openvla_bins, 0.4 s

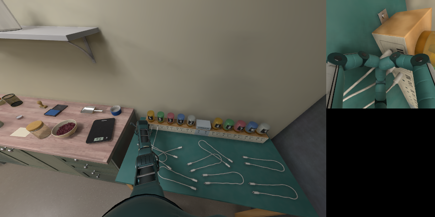R -129 172 937, 27 12 96, 83 -54 -16, 0, tips 0 -10 137, 4 3 134, -9 5 137. Base. Head -23 43. Camera 801, 0 -73 -68

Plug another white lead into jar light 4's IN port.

129 124 132 128 128 128 32 128 130 126 126 126 125 130 127 124 128 128 128 128 128
